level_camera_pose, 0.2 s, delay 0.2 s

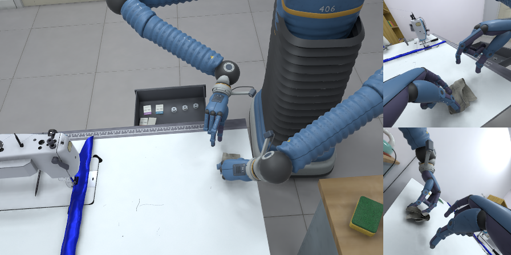R 28 990 766, -13 80 -59, -32 -60 -74, 38, tips 16 4 143, 15 79 142, 6 34 80, -9 32 70. L 80 1023 674, 2 86 50, 100 -2 0, 14, tips 15 -20 144, 15 -64 142, 6 -34 80, -9 -31 70. Camera 1148, -4 77 64, 100 5 0
R507747441487580441468440426038t500500500i500500500m500500500r500500500 L520756419502586550600498500014t500500500i500500500m500500500r500500500

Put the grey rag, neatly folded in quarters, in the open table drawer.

R510745440492589456437461433038t499499500m500500501 L520757419503586550600497500019t497503499i499495501m501500501
